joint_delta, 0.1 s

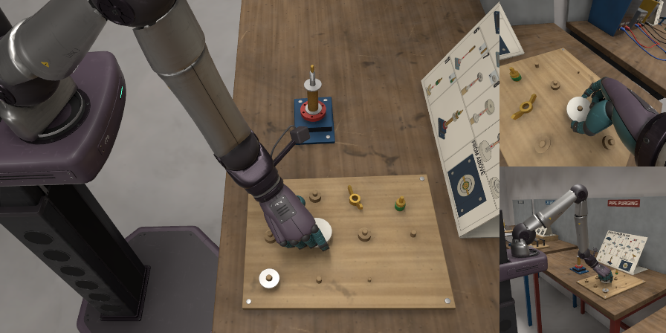R joints 20 56 10 116 37 -39 15, 524 -127 885, 32 15 -93, 44 -90 0, 34, tips 15 12 124, 15 78 125, 7 43 68, -10 40 61, -21 40 55. Torso joints 803. Base. Camera 519 -558 1689, -13 59 -80, 99 5 -13

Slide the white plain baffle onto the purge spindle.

R497481499508511509493485t501518498i502481497m500500497r500500498l500500498 B500500500
